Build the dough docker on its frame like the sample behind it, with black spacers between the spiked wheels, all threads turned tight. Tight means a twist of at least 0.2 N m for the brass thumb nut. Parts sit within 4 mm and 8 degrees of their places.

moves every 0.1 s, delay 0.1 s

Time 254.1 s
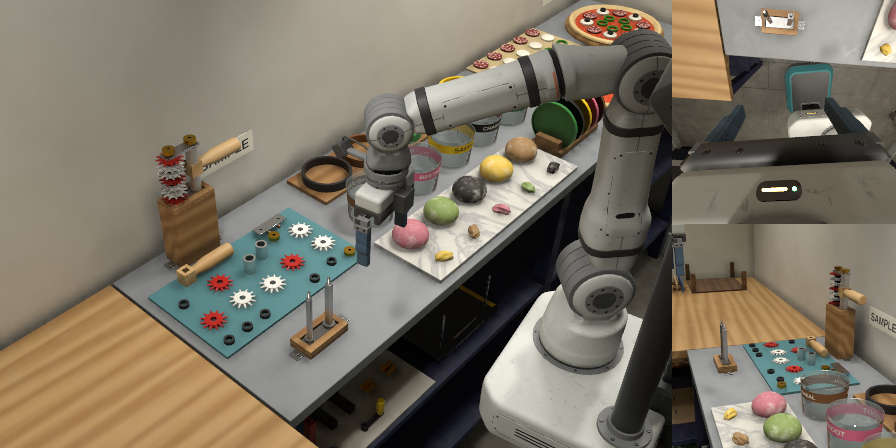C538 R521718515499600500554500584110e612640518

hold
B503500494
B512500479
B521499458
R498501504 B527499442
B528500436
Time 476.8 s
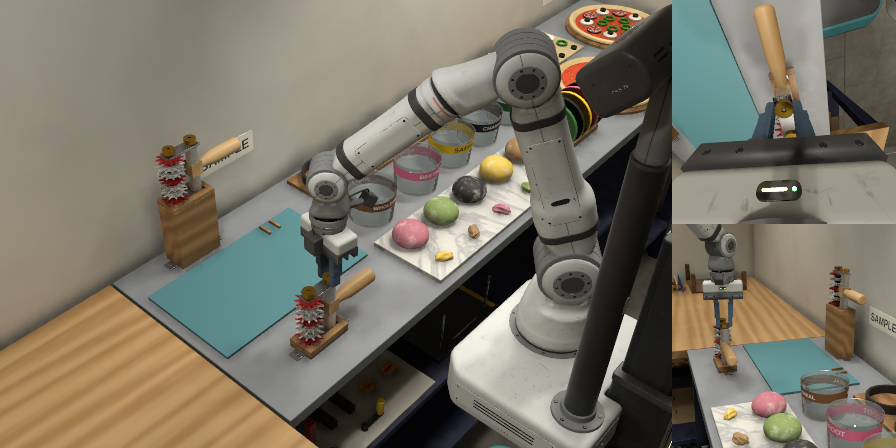C538 R498759537499600500563500422024e572645531

hold
hold
hold
R500499500500514500500
R500499500500526500500
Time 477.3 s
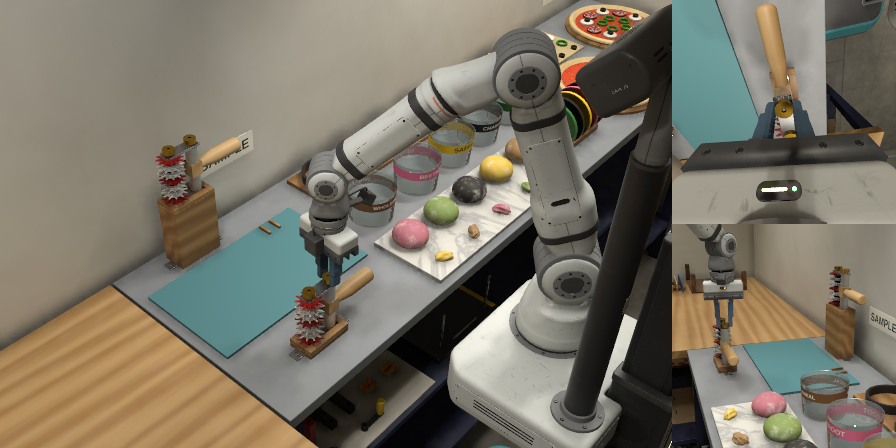C538 R498759537499600500567500426023e572645531

R500499500500522500500
hold
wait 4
R500498500
hold
hold
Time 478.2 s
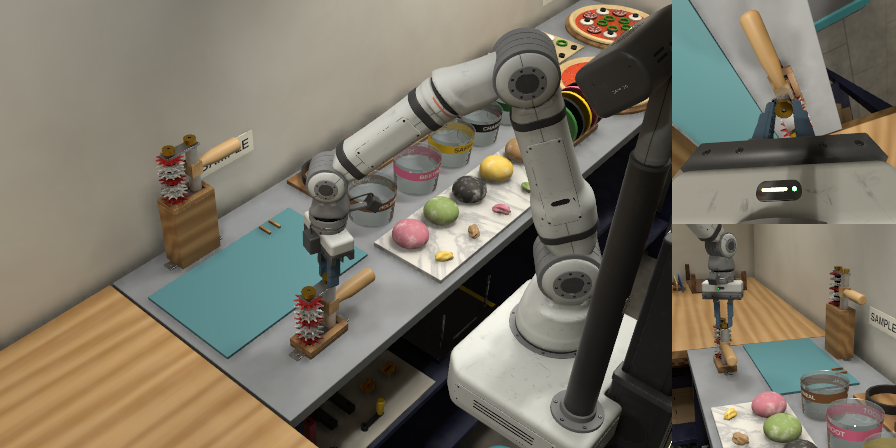C538 R498759537500600500547500412024e572645531

R500498500500501500510
hold
hold
hold
hold
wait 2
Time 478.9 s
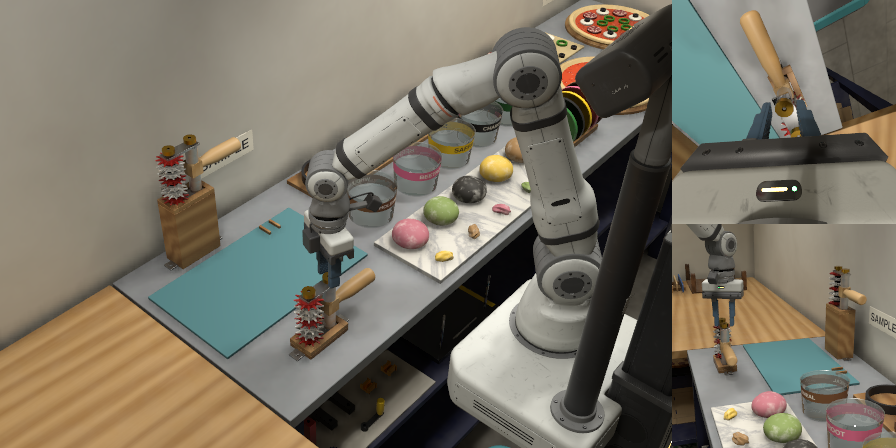C538 R498759537499600500546500411034e573645531

hold
hold
hold
R501501500
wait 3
R500488500
R500475500500500500537
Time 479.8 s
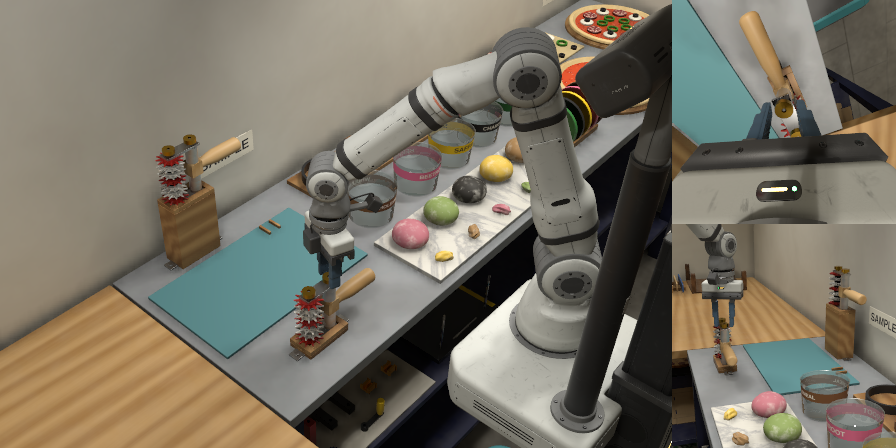C538 R498759537500600500546500411034e573645531

R500460500
R500453500
R499457500
R500468500
R500484500
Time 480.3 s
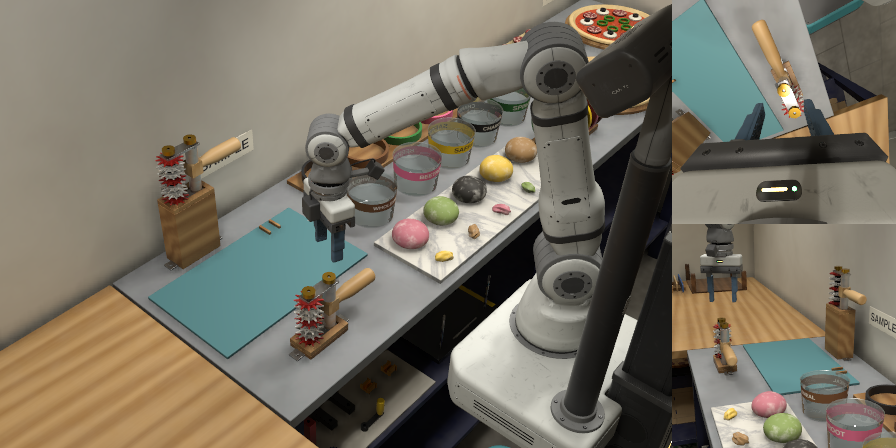C538 R498739537499600500546500411058e582642530

R500494500
hold
hold
hold
hold
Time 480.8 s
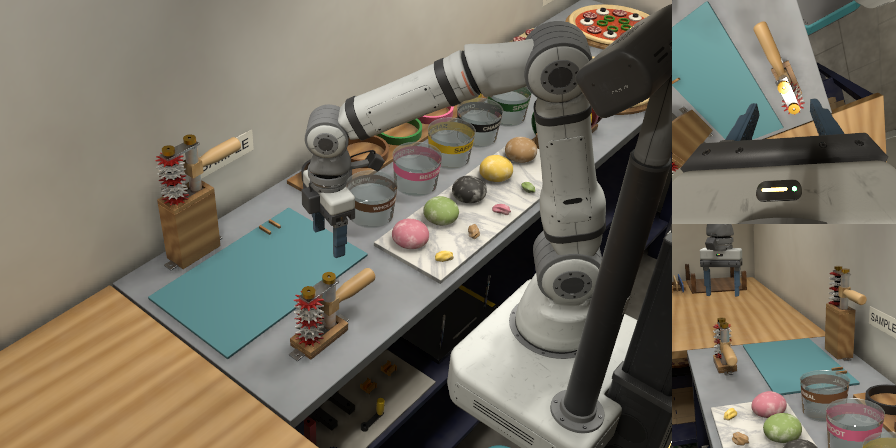C538 R498736537500600500546500411071e584642530

hold
hold
hold
hold
hold
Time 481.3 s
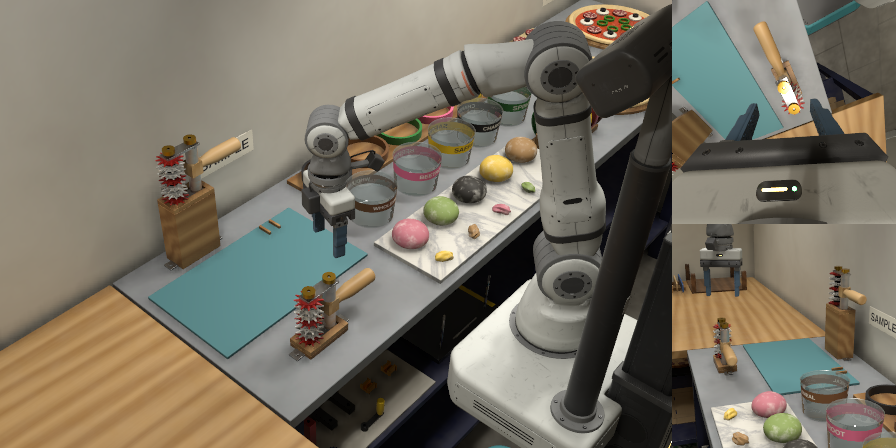C538 R498736537500600500546500411071e584642530

done
